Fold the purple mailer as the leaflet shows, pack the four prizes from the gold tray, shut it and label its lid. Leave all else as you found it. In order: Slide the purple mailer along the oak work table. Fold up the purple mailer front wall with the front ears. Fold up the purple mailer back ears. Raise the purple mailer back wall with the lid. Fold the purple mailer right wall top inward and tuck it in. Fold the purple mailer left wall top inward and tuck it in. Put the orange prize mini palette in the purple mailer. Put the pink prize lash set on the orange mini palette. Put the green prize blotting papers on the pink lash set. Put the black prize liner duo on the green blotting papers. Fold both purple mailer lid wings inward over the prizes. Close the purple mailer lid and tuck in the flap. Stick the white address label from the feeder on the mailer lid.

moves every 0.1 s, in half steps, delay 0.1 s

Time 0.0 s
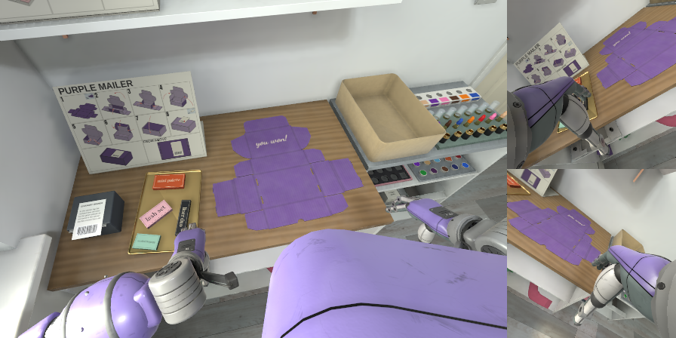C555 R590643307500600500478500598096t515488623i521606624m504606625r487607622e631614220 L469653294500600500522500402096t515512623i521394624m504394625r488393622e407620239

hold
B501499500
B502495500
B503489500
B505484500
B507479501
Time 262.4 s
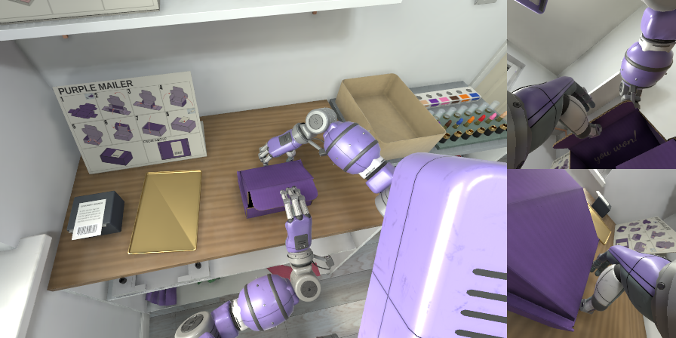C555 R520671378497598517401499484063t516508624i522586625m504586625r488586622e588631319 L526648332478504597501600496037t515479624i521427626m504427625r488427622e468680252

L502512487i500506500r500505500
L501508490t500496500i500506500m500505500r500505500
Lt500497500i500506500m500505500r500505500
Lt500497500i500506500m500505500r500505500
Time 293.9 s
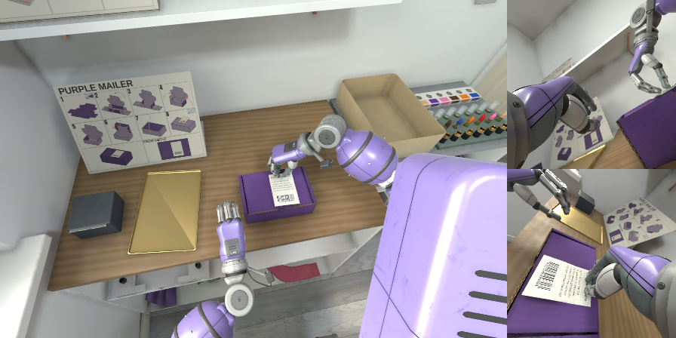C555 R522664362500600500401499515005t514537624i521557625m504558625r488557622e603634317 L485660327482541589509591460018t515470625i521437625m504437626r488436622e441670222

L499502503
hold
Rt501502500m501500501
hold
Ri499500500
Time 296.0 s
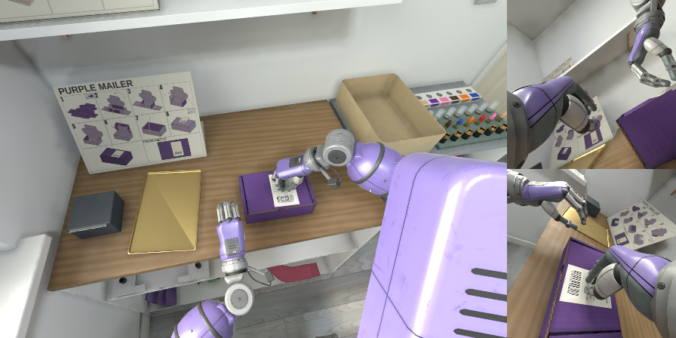C555 R525663346500600500401500517004t515537624i520557625m504557625r488557622e614636314 L484660328481541589508591460018t515470625i521437625m504437626r488436622e441670222

R504514472
R501518490
R499514498
R500510500
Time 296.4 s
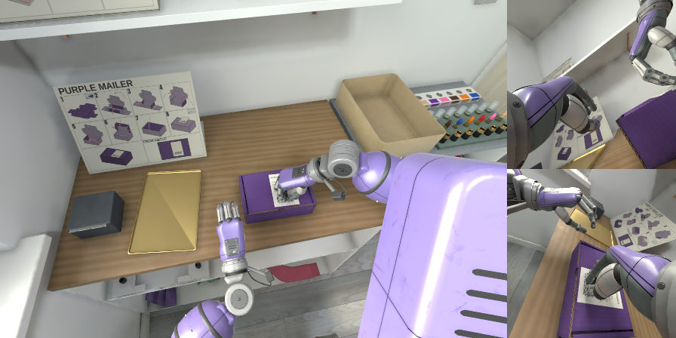C555 R526665341500600500401499517004t515537624i520557625m504556625r488557622e617637313 L484660328481541589508591460018t515470625i521437625m504437626r488436622e441670222

hold
Ri501500500
hold
Rm501500500
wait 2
R503474501t500493500i499507500m500507500r500506500
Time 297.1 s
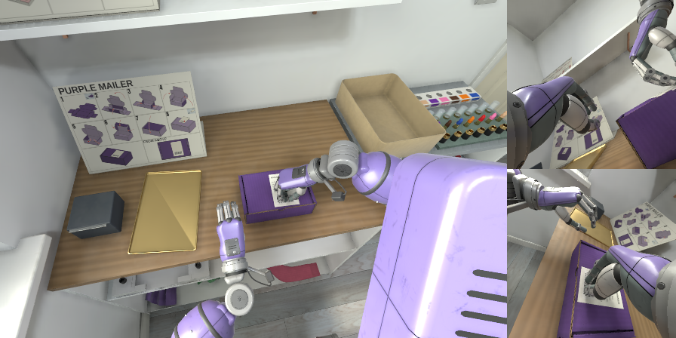C555 R526665341500600501401499517004t515537624i521557625m505556625r488557622e616637313 L484660328481541589508591460018t515470625i521437625m504437626r488436622e441670222

R508440502t501485500i500514500m500515500r500512500
R536426509t500482500i500517500m500516500r500516500
R569440515i500513500m500513500r500513500
R591458521i500506500e560474479
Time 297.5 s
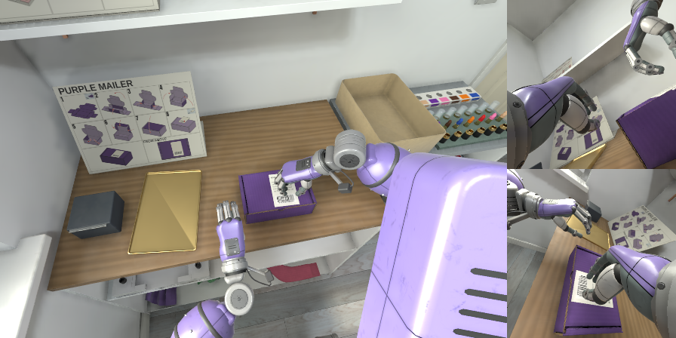C555 R531654342500600500401500517034t515523624i521571625m505571625r488570622e621632313 L484660328481541589509591460018t515470625i521437625m504437626r488436622e441670222

R601470527e566474473
R601476527
R594478522
R559486514
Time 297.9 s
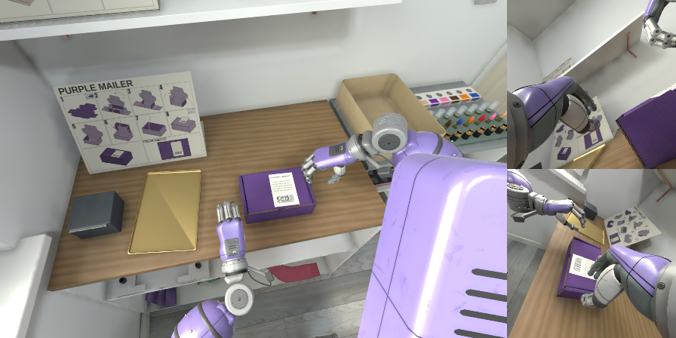C555 R553647347499600500401499517042t515518624i521575625m505576625r488575622e634628307 L484660328481541589508591460018t515470625i521437625m504437626r488436622e441670222

R522496506
hold
hold
L484486488t500502500i500498500m500498500r499498500
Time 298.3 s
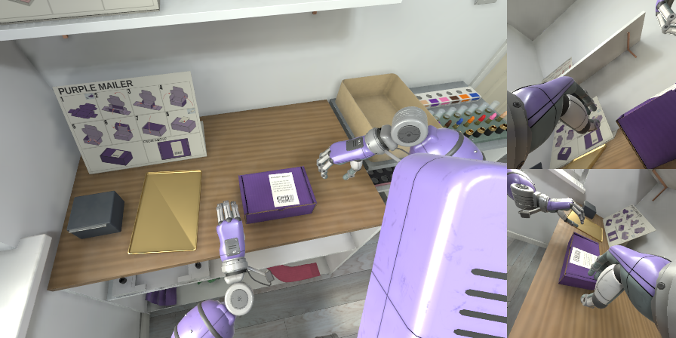C555 R558646348500600500401500517042t515518624i521575625m505576625r488575622e635627306 L484660328481541589508591460018t515470625i521437625m504437626r488436622e441670222

L468474477t500508500i500492500m500492500r499492500
L462470471t500512500i500489500m500488500r500490500
L463470473r500490500
L463468473e460438475
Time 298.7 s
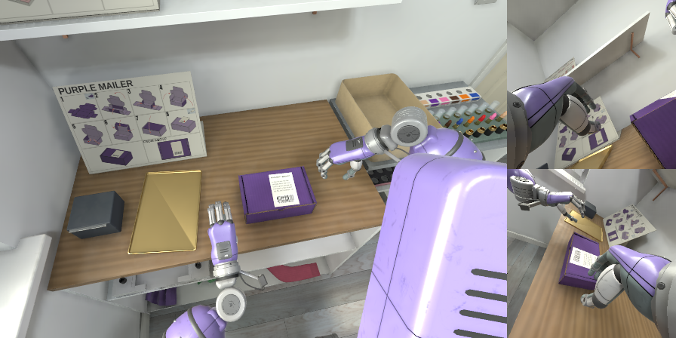C555 R558646348500600500401500517042t515518624i521575625m505576625r488575622e635627306 L478655323482541589508591460035t515478625i521428625m504428626r487428622e434661216

L466472473e462436478
L479482484
R500500500 L493494495
hold
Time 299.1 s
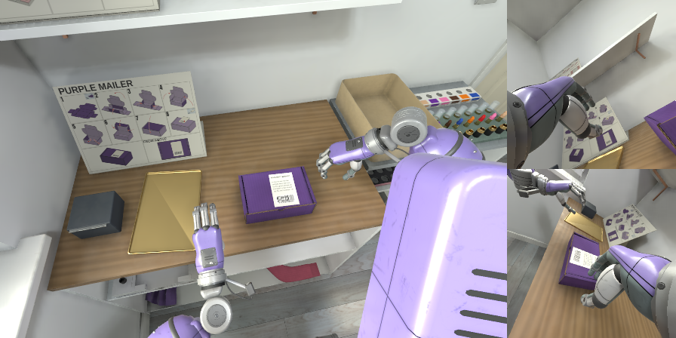C555 R558646348500600500401500517042t515518624i521575625m505576625r488575622e635627306 L472650319482541589508591460041t515482625i521425625m504425626r487424622e429652213

hold
hold
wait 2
L502498499
hold
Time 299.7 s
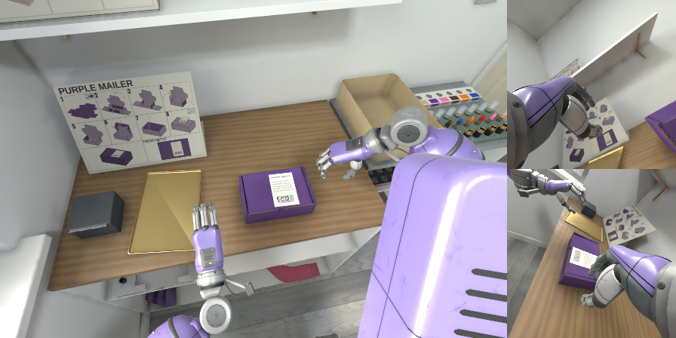C555 R558646348500600500401500517042t515518624i521575625m505576625r488575622e635627306 L472650319481541589508591460041t515482625i521425625m504425626r487424622e429652213

L500500500
hold
hold
hold
